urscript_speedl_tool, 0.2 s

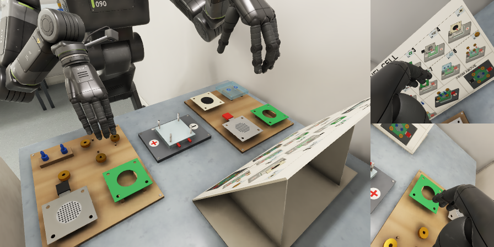R -200 335 415, 0 100 0, 55 0 -83, 96, tips 15 -12 123, 21 106 124, 4 106 125, -13 107 122, -28 104 102. L 122 173 437, 0 100 0, -56 0 83, 96, tips 15 12 123, 21 -106 124, 4 -106 125, -13 -107 122, -28 -104 102. Base. Camera 446, 2 64 77, 100 -3 0

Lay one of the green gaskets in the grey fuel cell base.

speedl(in_tool([-0.022, 0.010, 0.009, 0.02, 0.02, 0.00]), a=5) # right
rq_move(0) # right
set_thumb([0.000, 0.000, 0.000]) # right
set_index([0.000, 0.000, 0.000]) # right
set_middle([0.000, 0.000, 0.000]) # right
set_ring([0.000, 0.000, 0.000]) # right
set_little([0.000, 0.000, 0.000]) # right
speedl(in_tool([0.025, -0.012, 0.004, -0.02, -0.02, 0.00]), a=5) # left
rq_move(0) # left
set_thumb([0.000, 0.000, 0.000]) # left
set_index([0.000, 0.000, 0.000]) # left
set_middle([0.000, 0.000, 0.000]) # left
set_ring([0.000, 0.000, 0.000]) # left
set_little([0.000, 0.000, 0.000]) # left
set_base([0.002, -0.004, 0.00])
